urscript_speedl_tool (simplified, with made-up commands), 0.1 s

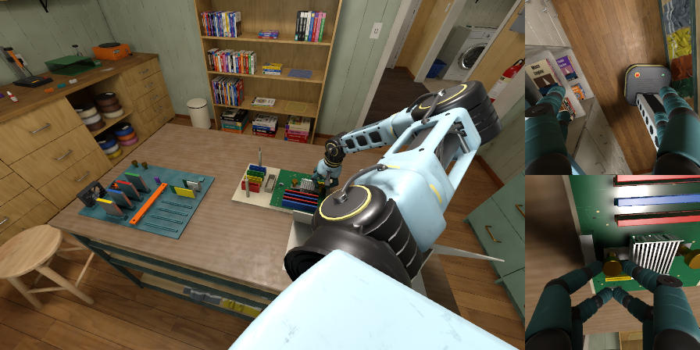R 247 585 565, 1 98 21, -95 -5 30, 21, tips 19 -19 131, 19 19 131, -19 7 128, -19 -7 127. L -409 428 -232, 0 100 0, 58 0 82, 112, tips 19 66 131, 19 -66 131, -19 -66 131, -19 66 131. Base. Head -55 44. Camera 659, 0 70 72, 100 0 0

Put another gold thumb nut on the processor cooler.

right: speedl(in_tool([0.001, -0.002, 0.004, 0.00, 0.00, 0.00]), a=5)
right: rq_move(190)
right: set_thumb([0.000, -0.017, 0.002])
right: set_index([0.000, 0.019, 0.002])
right: set_middle([0.000, 0.019, 0.002])
right: set_ring([0.000, -0.019, 0.002])
left: speedl(in_tool([0.000, 0.000, 0.000, 0.00, 0.00, 0.00]), a=5)
left: rq_move(0)
left: set_thumb([0.000, 0.000, 0.000])
left: set_index([0.000, 0.000, 0.000])
left: set_middle([0.000, 0.000, 0.000])
left: set_ring([0.000, 0.000, 0.000])
set_base([0.000, 0.000, 0.00])
set_head([0.00, 0.00])
